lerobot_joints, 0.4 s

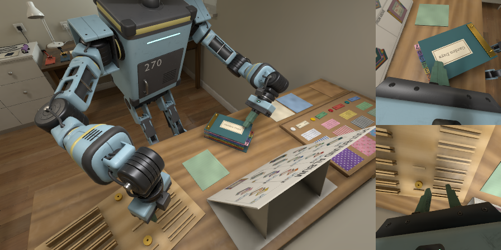R joints 91 45 -66 68 74 -94 -3, 588 -394 86, 0 0 -100, -37 93 0, 36. L joints 67 25 -38 79 -96 85 -75, 548 99 67, -6 -69 -72, -96 25 -16, 0. Torso joints 456. Base. Camera 803 -449 600, -55 47 -69, 67 74 -3
{"right_j1.pos": 91.3, "right_j2.pos": 45.2, "right_j3.pos": -66.3, "right_j4.pos": 67.9, "right_j5.pos": 74.1, "right_j6.pos": -94.0, "right_j7.pos": -2.6, "right_grip.pos": 33, "left_j1.pos": 66.7, "left_j2.pos": 24.6, "left_j3.pos": -38.3, "left_j4.pos": 79.1, "left_j5.pos": -96.4, "left_j6.pos": 84.7, "left_j7.pos": -75.2, "left_grip.pos": 0, "t1.pos": 456.2, "forward.pos": 0.0, "left.pos": 0.0, "turn_left.pos": 0.0}

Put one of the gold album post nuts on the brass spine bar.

{"right_j1.pos": 91.9, "right_j2.pos": 42.0, "right_j3.pos": -65.0, "right_j4.pos": 50.4, "right_j5.pos": 71.7, "right_j6.pos": -90.5, "right_j7.pos": -0.6, "right_grip.pos": 33, "left_j1.pos": 66.6, "left_j2.pos": 24.6, "left_j3.pos": -38.5, "left_j4.pos": 79.1, "left_j5.pos": -96.6, "left_j6.pos": 84.7, "left_j7.pos": -75.2, "left_grip.pos": 0, "t1.pos": 455.7, "forward.pos": 0.0, "left.pos": 0.0, "turn_left.pos": 0.0}
